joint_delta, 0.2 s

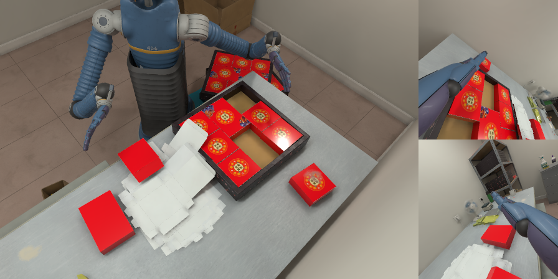R joints 50 21 -30 126 2 -73 110, 770 -44 1028, 66 71 -24, 75 -65 12, 31, tips 62 120 84, 27 160 111, 4 172 118, -18 163 112. L joints -26 38 80 139 81 -64 99, 379 623 1043, 82 -56 -13, -51 -81 30, 33, tips 67 -118 85, 27 -160 111, 4 -172 118, -18 -162 113. Torso joints 224. Camera 1461 357 2063, -56 0 -83, -5 100 3

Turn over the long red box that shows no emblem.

R504495498490499505498501t500500500i500500500m500500500r500500500 L502510505483508497492498t495497499i500500500m500500499r500499499
